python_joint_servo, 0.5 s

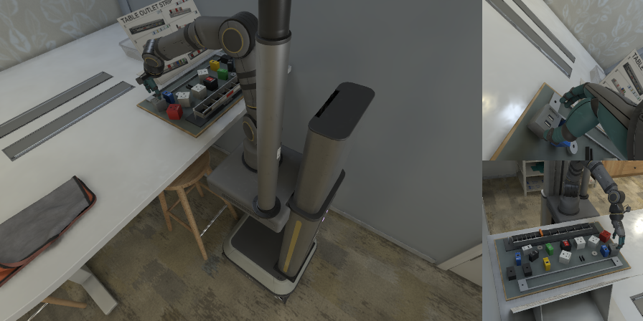R joints 23 10 35 104 -31 35 39, 533 54 1084, 0 0 -100, 99 -16 0, 56, tips 13 5 105, 18 74 105, 3 73 105. Torso joints 584. Base. Camera -245 470 1607, 42 -48 -77, -80 -60 -6
arm.servo_j([0.408, 0.173, 0.618, 1.822, -0.535, 0.619, 0.687])
arm.gripper.move(0.056)
arm.move_thumb(0.013, 0.005, 0.105)
arm.move_index(0.018, 0.074, 0.105)
arm.move_middle(0.003, 0.073, 0.105)
torso.move(0.584)
base.move(0.000, 0.000, 0.000)

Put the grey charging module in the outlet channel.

arm.servo_j([0.368, 0.212, 0.579, 1.877, -0.633, 0.545, 0.786])
arm.move_index(0.018, 0.073, 0.105)
